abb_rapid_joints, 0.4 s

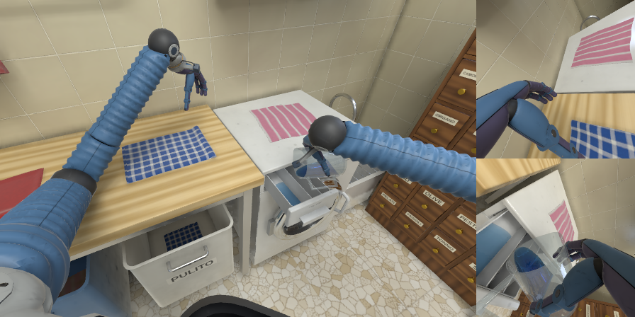R joints 77 32 -83 115 -146 87 -139, 702 -40 82, 23 -39 -89, 86 51 0, 96, tips 15 -11 142, 23 99 142, 6 100 142, -11 100 137. L joints 47 45 -16 103 46 -96 21, 765 452 206, 0 0 -100, -100 0 0, 116, tips 15 27 139, 23 -111 142, 6 -111 142, -11 -111 137. Torso joints 375. Camera 91 31 580, 71 26 -66, 34 -94 -1
T_ROB_R: MoveAbsJ [77.5,31.9,-83.3,114.7,-145.5,86.9,-138.8], vmax, fine, tool0;
T_ROB_R: g_MoveTo 96.0;
T_ROB_R: Set_thumb [15.3,-11.4,142.1];
T_ROB_R: Set_index [23.2,99.3,142.0];
T_ROB_R: Set_middle [6.5,99.9,142.2];
T_ROB_R: Set_ring [-10.5,99.9,137.2];
T_ROB_L: MoveAbsJ [47.4,45.1,-16.3,102.9,45.9,-95.9,20.6], vmax, fine, tool0;
T_ROB_L: g_MoveTo 116.2;
T_ROB_L: Set_thumb [15.1,26.8,138.8];
T_ROB_L: Set_index [23.1,-110.9,142.2];
T_ROB_L: Set_middle [6.0,-110.8,142.1];
T_ROB_L: Set_ring [-10.6,-111.5,137.5];
Set_torso [375.4];

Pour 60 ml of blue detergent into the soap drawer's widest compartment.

T_ROB_R: MoveAbsJ [77.5,31.9,-83.3,114.7,-145.5,87.0,-138.8], vmax, fine, tool0;
T_ROB_R: g_MoveTo 81.2;
T_ROB_R: Set_thumb [16.2,22.0,143.0];
T_ROB_R: Set_index [22.0,76.3,141.4];
T_ROB_R: Set_middle [6.3,86.9,141.4];
T_ROB_R: Set_ring [-10.5,94.9,137.3];
